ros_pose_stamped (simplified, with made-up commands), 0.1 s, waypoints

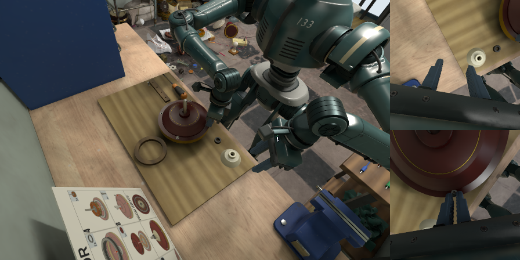R 408 41 70, 7 -8 -99, -75 -66 0, 7. L 444 270 187, 26 -21 -94, -63 -78 0, 44. Base. Camera 750 355 667, -38 -43 -82, -82 57 8
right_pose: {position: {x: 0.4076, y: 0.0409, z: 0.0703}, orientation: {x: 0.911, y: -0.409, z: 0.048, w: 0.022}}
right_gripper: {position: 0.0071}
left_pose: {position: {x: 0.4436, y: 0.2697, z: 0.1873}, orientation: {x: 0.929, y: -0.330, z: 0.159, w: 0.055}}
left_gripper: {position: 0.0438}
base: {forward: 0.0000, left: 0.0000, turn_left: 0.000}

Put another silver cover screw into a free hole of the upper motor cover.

right_pose: {position: {x: 0.4077, y: 0.0413, z: 0.0669}, orientation: {x: 0.911, y: -0.409, z: 0.048, w: 0.022}}
right_gripper: {position: 0.0045}
left_pose: {position: {x: 0.4437, y: 0.2690, z: 0.1868}, orientation: {x: 0.929, y: -0.330, z: 0.159, w: 0.055}}
base: {forward: 0.0002, left: -0.0003, turn_left: 0.000}
